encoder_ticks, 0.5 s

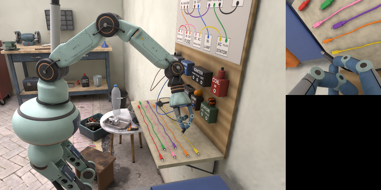R joints 17 42 80 -36 42 -28, 582 -289 96, 12 -48 -87, 81 56 -20, 14, tips 0 28 100, 7 4 144, -8 5 144. Torso joints 280. Base. Camera 329 -1035 547, 9 92 -37, 100 -9 1
2237,2524,2953,1639,2521,1724,14,0,28,100,7,4,144,-8,5,144,280,0,0,2048

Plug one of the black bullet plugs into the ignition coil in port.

2248,2507,2955,1688,2513,1920,0,0,28,100,0,3,140,-1,5,141,280,0,0,2048
